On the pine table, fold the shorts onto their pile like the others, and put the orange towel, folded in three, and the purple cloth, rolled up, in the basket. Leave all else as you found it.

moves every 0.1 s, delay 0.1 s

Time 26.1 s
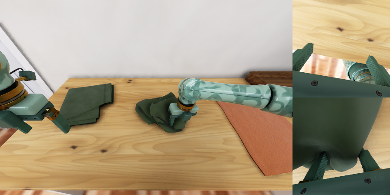C544 R540616324500600500599500516050e603549289 L424575293499600500600501499110e378496243 E500543

R501500499500500499494
hold
hold
R501501500500500500490
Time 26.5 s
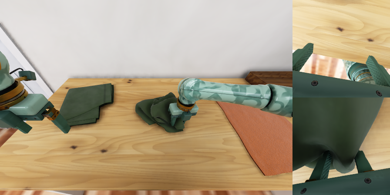C544 R540616324500600500599500516044e603549289 L424575293499600500600501499110e378496243 E500543

R501501500500500500490
R501501499500501499494
hold
hold
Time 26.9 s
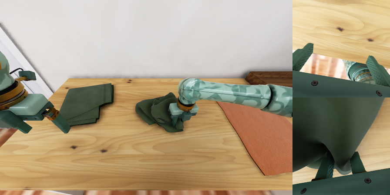C544 R540616324500600500599500515029e603549289 L424575293499600500600501499110e378496243 E500543

R501501500
R501501500499500500490
R501501500499500500490
R501501499500500500493
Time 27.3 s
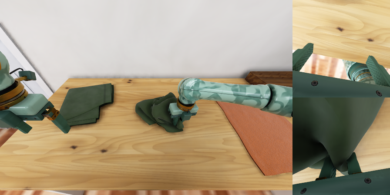C544 R540616324499600500599501515020e603549289 L424575293499600500600501499110e378496243 E500543

hold
hold
hold
R501501500500500499493
R501501500500500499493
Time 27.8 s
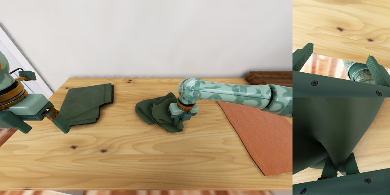C544 R540616324499600500599501515015e603549289 L424575293499600500600501499110e378496243 E500543

R501501499500500499494
R501501499500500500494
R501502500499500500495
hold
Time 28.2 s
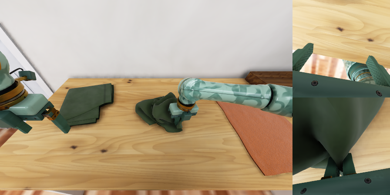C544 R540616324500600501599500516007e603549289 L424575293499600500600501499110e378496243 E500543

hold
hold
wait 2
R498485503502500500500
R495468507504500500500
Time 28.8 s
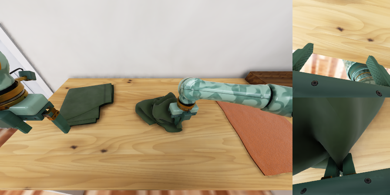C544 R540616324499600500599501516007e603549289 L424575293499600500600501499110e378496243 E500543

R494458510505500500500
R494457509505500500500
R493458509505500501500
R493458509505500501500
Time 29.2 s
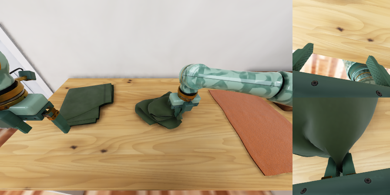C544 R538601328499600506599500516007e602540290 L424575293499600500600501499110e378496243 E500543

R494458509505500501500
R494458510506500501500
R493459513507500501500
R492459516509500501500
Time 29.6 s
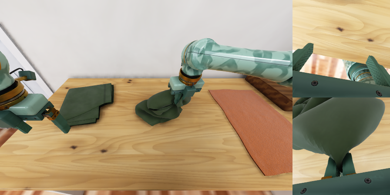C544 R535583332497599514599500516007e601531290 L424575293499600500600501499110e378496243 E500543

R491459518510500501500e491486502
R490459519510500502500e490486502
R490459519509500502500e490484501
R491458519510500502500
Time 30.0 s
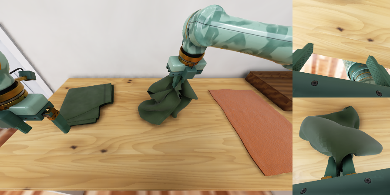C544 R531566340496596527599500516007e597524291 L424575293499600500600501499110e378496243 E500543

R491458518510500501500
R491458518510500501500
R491458518510500502500
R492457518511500502500
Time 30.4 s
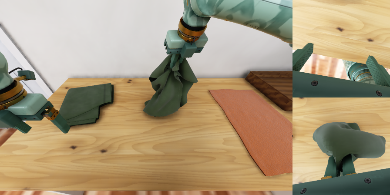C544 R527549348494592539599500516007e592516291 L424575293499600500600501499110e378496242 E500543

R495456516512500502500
R497454513513500502500
R500453511514500503500
R500452510514500503500
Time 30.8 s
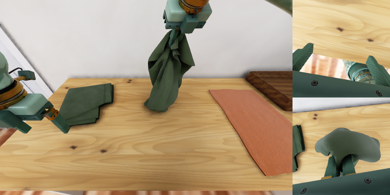C544 R525530355492584553599500516007e588510290 L424575293499600500600501499110e378496242 E500543

R501452510514500502500
R500452511515501502500
R500452511515500503500
R500455509513500503500
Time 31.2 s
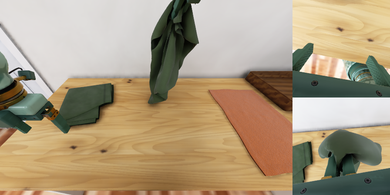C544 R525511360489572569599500515007e586505288 L424575293499600500600501499110e378496242 E500543

R500471505509500501500
R500488501
hold
hold
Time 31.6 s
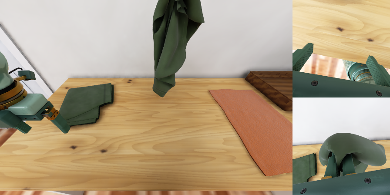C544 R525499362488563577599500515007e584502287 L424575293499600500600501499110e378496242 E500543

hold
hold
hold
R500499498
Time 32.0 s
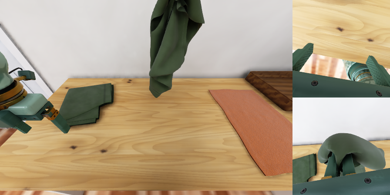C544 R525498362488562577599500515007e584502287 L424575293499600500600501499110e378496242 E500543

hold
hold
hold
hold
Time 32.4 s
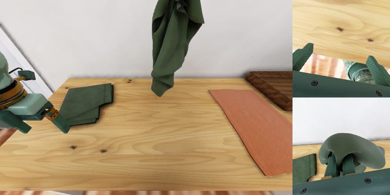C544 R525499362488562577599500515007e584502287 L424575293499600500600501499110e378496242 E500543

hold
hold
hold
E499493
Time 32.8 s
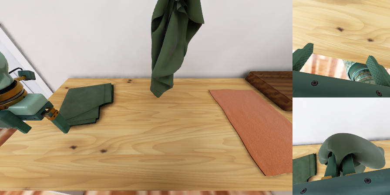C544 R525499362488562577599500515007e584502287 L424575293499600500600501499110e378496242 E500543

E495471
E489439
E484408
E482391
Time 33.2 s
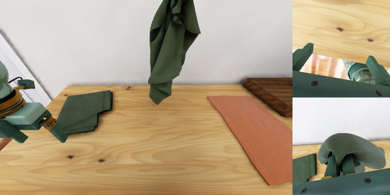C538 R523501362487563577599500517007e583504288 L423577291499600500600501501110e377498240 E499537

E483395
E487420
R500499499
hold
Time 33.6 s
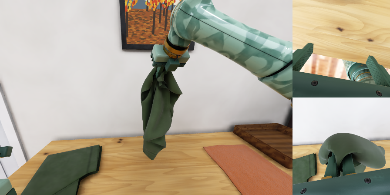C513 R513510362481562576597500524007e579514293 L418586284499600500600501508110e377508230 E495513

hold
hold
hold
hold
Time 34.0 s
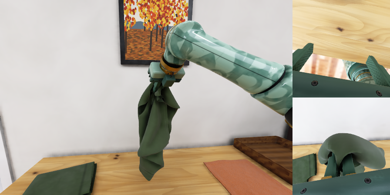C509 R511512363480563576597500525007e578515294 L418588284499600500600501509110e377509229 E494509

hold
hold
hold
hold
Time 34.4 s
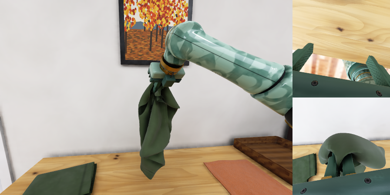C509 R511512363480563576597500525007e578515294 L418588284499600500600501509110e377509229 E494509

hold
hold
hold
hold
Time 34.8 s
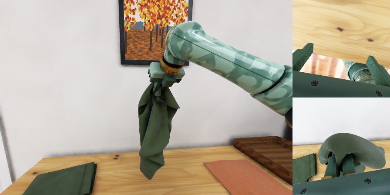C509 R511512363480563576597500525007e578515294 L418588284499600500600501509110e377509229 E494509

hold
hold
hold
hold
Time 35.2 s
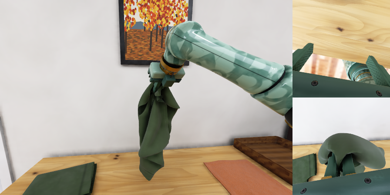C509 R511512363480563576597500525007e578515294 L418588284499600500600501509110e377509229 E494509

hold
hold
hold
hold
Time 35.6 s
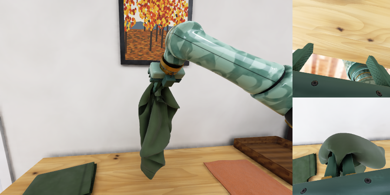C509 R511512363480563576597500525007e578515294 L418588284499600500600501509110e377509229 E494509

hold
hold
hold
hold
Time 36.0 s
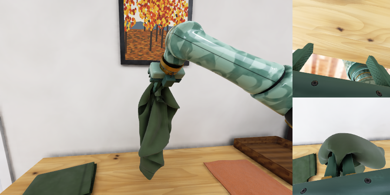C509 R511512363480563576597500525007e578515294 L418588284499600500600501509110e377509229 E494509

hold
hold
hold
hold
